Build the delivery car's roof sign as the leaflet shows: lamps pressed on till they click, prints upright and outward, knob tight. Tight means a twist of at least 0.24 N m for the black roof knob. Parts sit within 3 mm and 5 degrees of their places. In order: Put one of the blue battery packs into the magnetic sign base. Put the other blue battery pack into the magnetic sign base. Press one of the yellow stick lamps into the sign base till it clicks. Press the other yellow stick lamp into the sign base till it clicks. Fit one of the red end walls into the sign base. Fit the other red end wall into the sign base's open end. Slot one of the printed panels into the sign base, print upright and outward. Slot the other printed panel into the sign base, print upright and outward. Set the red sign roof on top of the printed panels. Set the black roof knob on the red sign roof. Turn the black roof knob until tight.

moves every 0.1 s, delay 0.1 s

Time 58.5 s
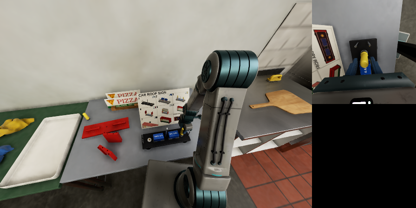C547 R548668343501600499516499401038e542530307

R481462511500499500500
R472458518500498501500
R464455522500497500500
R460454524500497500500
R460454524500497500500
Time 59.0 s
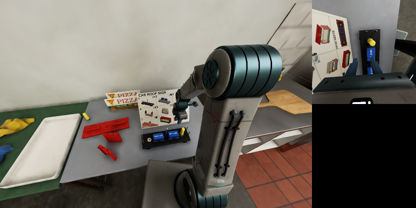C547 R534646352502600499520499402038e536523293

R461454524500497501500
R460454525500496501500
R459455525500496500500
R458458525500497500500
R454467528500497501500
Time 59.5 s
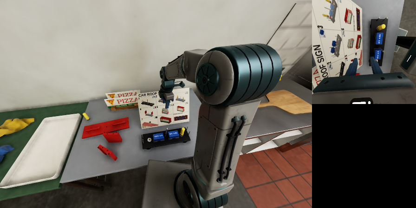C547 R513621365501600500526499403038e531522288

R450479532500497501512
R446491534500496500500
R444498535500496500500
R443501535500497500500
R444502535500497501500
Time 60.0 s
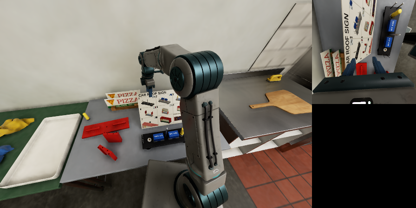C547 R485613383501600499532499405050e521530303

R444502535500497501500
R446505533501497501500
R452519529501497501500
R460533525501497500500
R468547521500496500500
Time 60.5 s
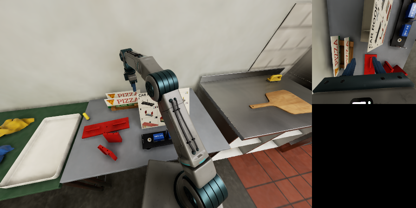C547 R457618400501600499537499407050e503552323

R473556518500496501500
R476558516501497501500
R479554514501497501500
R483541511
R489527508
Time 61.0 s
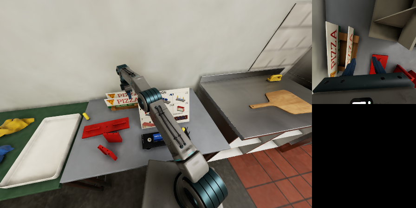C547 R443646408500600499543499410050e491581334

R496512504
R499503501500499500500
hold
hold
B499500501
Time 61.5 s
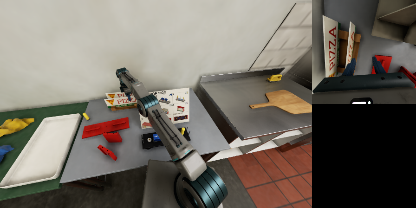C547 R441651410500600499544499410050e489593336

B493500508
B483500520
R499499497 B471499535
R498499497 B459498549
R498499497 B450497559
